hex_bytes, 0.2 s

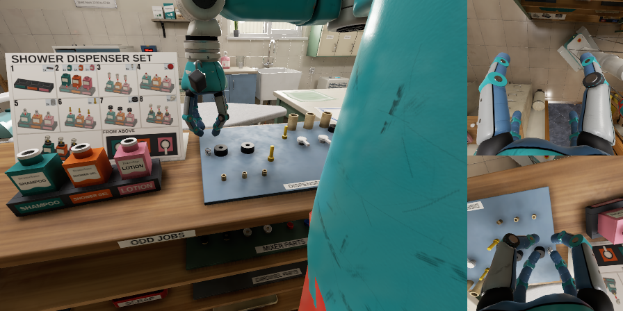R -53 150 362, 0 100 1, -73 -1 69, 29, tips 0 -21 123, 21 0 123, 0 21 123, -21 0 123. L -456 -39 -141, 0 100 0, 53 0 85, 126, tips 0 73 123, 73 0 123, 0 -73 123, -73 0 123. Base. Head -58 31. Camera 284, 0 52 86, 100 0 0

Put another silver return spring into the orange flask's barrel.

5C064185B800800800C58800800800800800800800800800800800800800800800800800800000800800800800800800800800800800800800800800800800800
